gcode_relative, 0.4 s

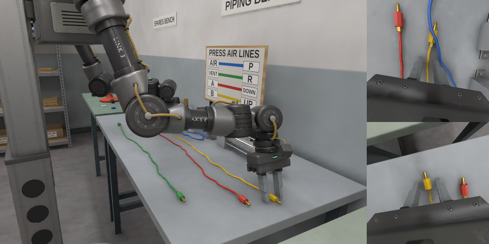R 435 -544 16, -2 -27 -96, -100 8 0, 36. L 476 154 16, 8 26 -96, 96 -28 0, 25. Base. Camera -84 -938 394, 50 82 -28, 86 -52 1

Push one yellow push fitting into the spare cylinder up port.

T2 G91 G1 X7.7 Y27.4 Z-0.4
